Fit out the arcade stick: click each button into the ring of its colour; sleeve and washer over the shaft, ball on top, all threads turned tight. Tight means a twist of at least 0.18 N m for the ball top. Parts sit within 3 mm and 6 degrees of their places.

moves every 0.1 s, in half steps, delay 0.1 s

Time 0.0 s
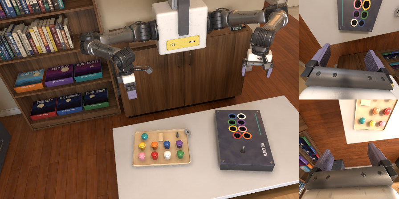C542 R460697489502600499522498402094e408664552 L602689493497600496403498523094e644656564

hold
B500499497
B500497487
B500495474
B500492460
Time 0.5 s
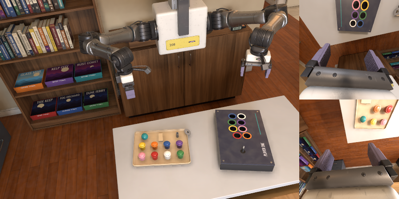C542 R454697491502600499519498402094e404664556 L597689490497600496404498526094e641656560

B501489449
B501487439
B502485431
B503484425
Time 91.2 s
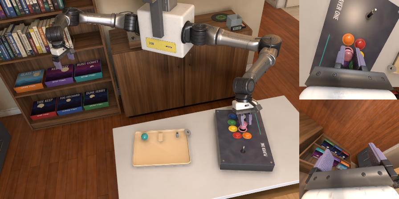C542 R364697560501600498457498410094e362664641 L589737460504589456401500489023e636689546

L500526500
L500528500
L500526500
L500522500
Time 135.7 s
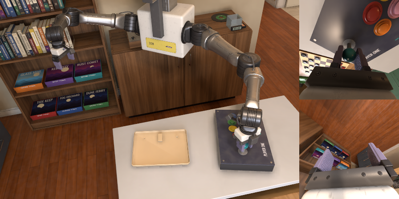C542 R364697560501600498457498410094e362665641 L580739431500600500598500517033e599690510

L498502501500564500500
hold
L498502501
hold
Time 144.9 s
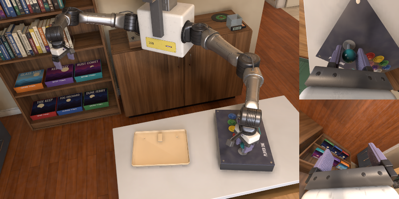C542 R364697560501600498457498410094e362664641 L580739431500600500432500573041e599690510

L500500500500374500500e502492499
L500500500500372500500
L500498500500372500500
L500500500500374500500
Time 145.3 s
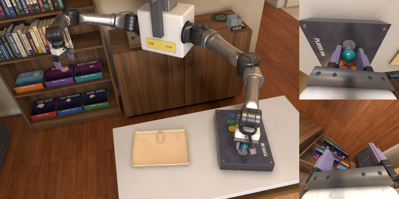C542 R364697560501600498457498410094e362664641 L580739431500600500400500504041e599689510

L500502500500374500500
L500500500500372500500
L500498500500372500500
L500500500502374499500
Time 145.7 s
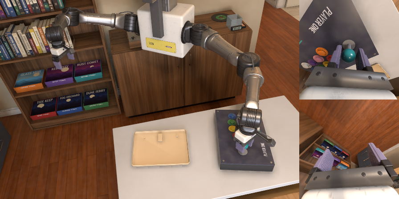C542 R364697560501600498457498410094e362664641 L580739431500600500444500417041e599689510

L500500500502372499500
L500500500500372500500
L500500500500372500500e503492501
L500502500500372500500
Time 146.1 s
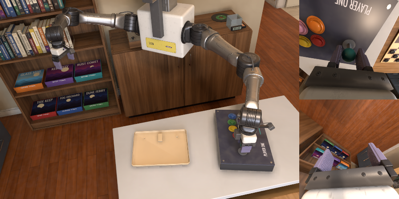C542 R364697560501600498457498410094e362664641 L580739431500600500530500404041e599689510

L500500500500372500500
L500500500500392500482
L500500500500438500500
L500500500
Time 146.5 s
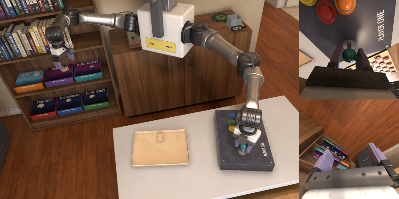C542 R364697560501600498457498410094e362664641 L580739431500600500584500446041e599689510

hold
hold
hold
L498500501500518500500
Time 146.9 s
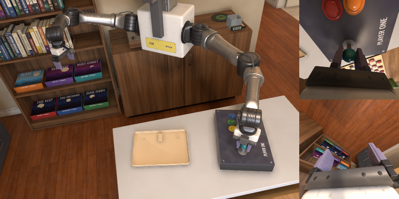C542 R364697560501600498457498410094e362664641 L580739431500600500586500448033e599689510

L498500501500564500500
L500500500500606500500
L500500500500624500500
L500500500500628500500
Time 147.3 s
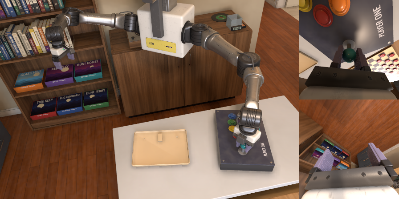C542 R364697560501600498457498410094e362664641 L580739431500600500550500413033e599689510

L500500500500628500500
L500500500500628500500
L501500497500626500500
L501500497500628500500e498494496
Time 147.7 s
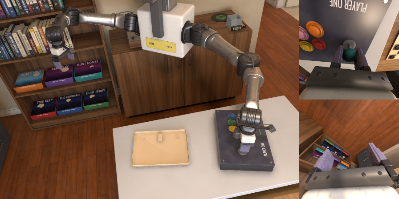C542 R364697560501600498457498410094e362664641 L580739431500600500453500412033e599689510

L501500497500628500500
L501500497500628500500
L500500496500628500500
L500500496500628500500
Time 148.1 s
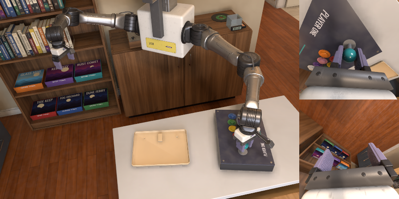C542 R364697560501600498457499410094e362665641 L580739431500600500402500482033e599689510

L498500496500628500500
L498500496498626501500
L497500495498626501500
L496500496498628501500
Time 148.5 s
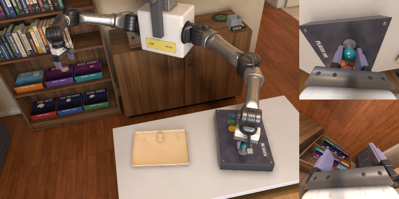C542 R364697560501600498457499410094e362665641 L580739431500600500424500566033e599690510

L496500496500628500500
L496500497500628500500e499492498
L496500497501628502500
L495500498501628502500
